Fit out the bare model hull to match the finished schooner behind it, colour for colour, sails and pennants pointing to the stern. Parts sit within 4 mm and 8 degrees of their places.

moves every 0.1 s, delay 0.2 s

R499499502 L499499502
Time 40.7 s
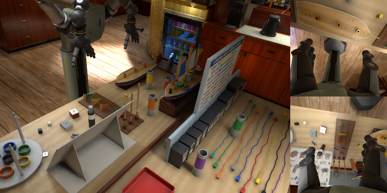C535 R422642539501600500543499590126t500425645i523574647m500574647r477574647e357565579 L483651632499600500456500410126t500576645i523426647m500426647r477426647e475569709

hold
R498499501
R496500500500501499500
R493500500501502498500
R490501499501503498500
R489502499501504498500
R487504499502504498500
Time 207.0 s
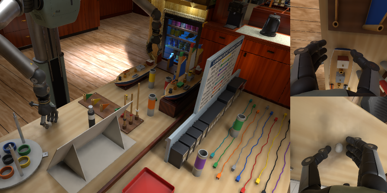C535 R380720486500600500514500599040t500471645i523527647m500528646r477527646e330592491 L532686683502600504579501439063t500541645i523460646m500460647r477461646e473579712

Rt500506500i500493500m500493500r500493500
Rt500510500i500490500m500490500r500490500
Rt500511500i500490500m500489500r500489500
Rt500502500i500498500m500499500r500499500
Rt500500501i500499500m500499500r500499500
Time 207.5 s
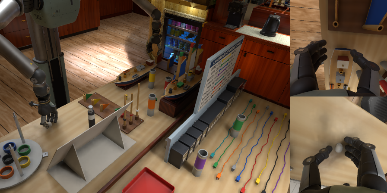C535 R380720486500600500514500599030t500475645i523522647m500523646r477522646e330592491 L532686683502600504579501439063t500541645i523460646m500460647r477461646e473579712

Rt500499500i500497500r500498500
Rt500502500i500498500m500498500r500498500
Rt500506498i500497499m500497499r500497499
Rt500503500i500498500m500497500r500498500
Rt500501500i500499500m500499500r500499500
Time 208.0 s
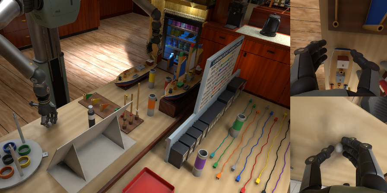C535 R380720486500600500514500599022t500479645i523516647m500519646r477517647e330592491 L532686683502600504579501439063t500541645i523460646m500460647r477461646e473579712

Rt500503500i500498500m500498500r500499500
Rt500506498i500497499m500496499r500497499
Rt500508497i500496499
Rt500508497i500496499m500494498r500496499
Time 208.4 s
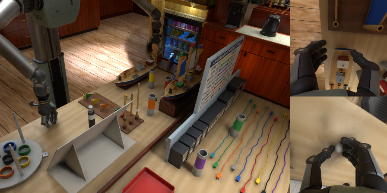C535 R380720486500600500514500599020t500481645i523515647m500518647r477515646e330592491 L532686683502600504579501439063t500541645i523460646m500460647r477461646e473579712

Rm500493498
R499497501t500505498
R499493501m500491498
R499488500i500499500r500499500
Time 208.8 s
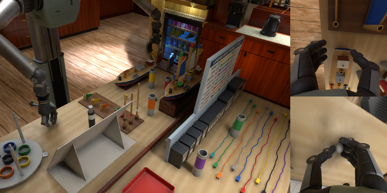C535 R380720486500600500514500599017t500484644i523511646m500519647r477512645e330592491 L532686683502600504579501439063t500541645i523460646m500460647r477461646e473579712

R499484500m500491497
R502479505
R506475512
R510470518
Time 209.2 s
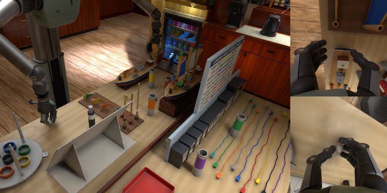C535 R380715486500600500514500599017t500484644i523510645m500519647r477511645e327590490 L532686683502600504579501439063t500541645i523460646m500460647r477461646e473579712

R513464523e500487499
R513464523e502488499
R511471519e505489498
R506481513500500500500
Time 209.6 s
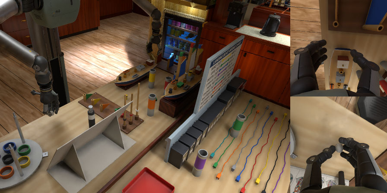C535 R384702493501600500514500599017t500484644i523509645m500519647r477510645e324585490 L532686683502600505579501439063t500541645i523460646m500460647r477461646e473578712

R502491506
R500497501
R499500500
R499500500
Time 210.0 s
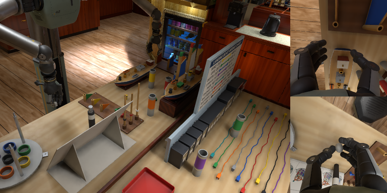C535 R388694499501600500514500599017t500484644i523509645m500519647r477510645e325582490 L532686683502600504579501439063t500541645i523460646m500460647r477461646e473579713

hold
hold
B502505500
B505513500
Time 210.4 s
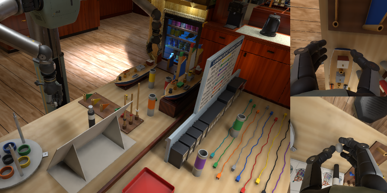C535 R388694499501600500514500599017t500484644i523509645m500519647r477510645e325582490 L532686683502600504579501439063t500541645i523460646m500460647r477461646e473579713

B509522500
B513530500
B517538500
B519544500
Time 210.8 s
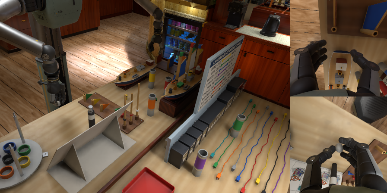C535 R393694502501600500514500599017t500484644i523509645m500519647r477510645e330582493 L537685687502600505579501439063t500541645i523460646m500460647r477461646e477579716

B522550500
B524555500
Rt500505499m500490497 B526560500
B526562500
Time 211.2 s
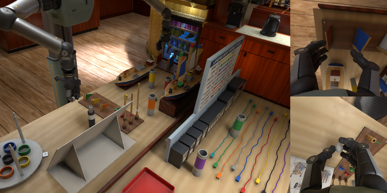C535 R411694516501600500514500599017t500484644i523509645m500519647r477510645e346582505 L555686700502600505579501439063t500541645i523460646m500460647r477461646e494579728

B527563500
B527562499
B526560499
B525558500
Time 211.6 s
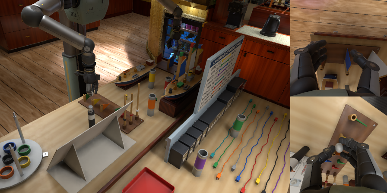C535 R435694533500600500514500599017t500483644i523509645m500518647r477510645e370582522 L579686718502600504579501439063t500541645i523460646m500460647r477461646e517579745

B524555500
B522550500
B519543500
Rt500505499 B515536500
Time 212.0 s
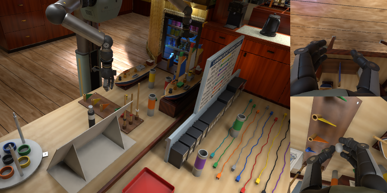C535 R457694549500600500514500599017t500483645i523509645m500518647r477510645e392582539 L601686733502600504579501439063t500541645i523460646m500460647r477461646e540579761

Rm500491497 B512528500
B508520500
Rm500492497 B505511500
Rt500504499i500501500m500493498r500501500
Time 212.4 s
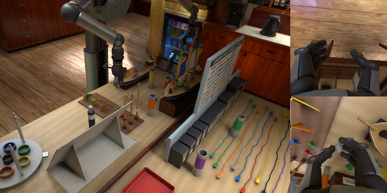C535 R470694559500600500514500599017t500483645i523509645m500518647r477510645e406582549 L614686743502600504579501439063t500541645i523460646m500460647r477461646e554579772

Rt500503499m500494498
hold
Rt500502499m500495499r500501501
Rt500503499m500494498
